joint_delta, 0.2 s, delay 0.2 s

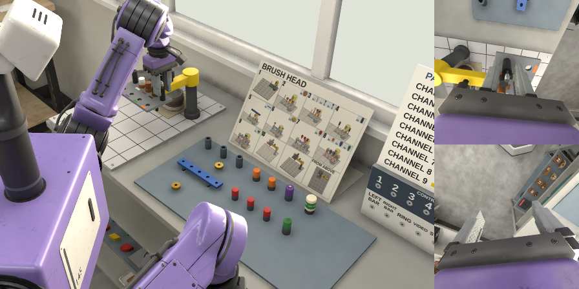R joints 150 52 57 121 -17 -109 93, 380 -189 333, 0 0 -100, 0 100 0, 94. L joints 150 23 -80 96 50 -71 58, 185 688 230, 0 0 -100, -71 -70 0, 29. Torso joints 748. Base. Camera 398 -591 1001, -3 79 -61, 100 3 0

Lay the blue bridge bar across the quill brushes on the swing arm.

R499500500499500500499500 L524439485497499424556519 B500500500
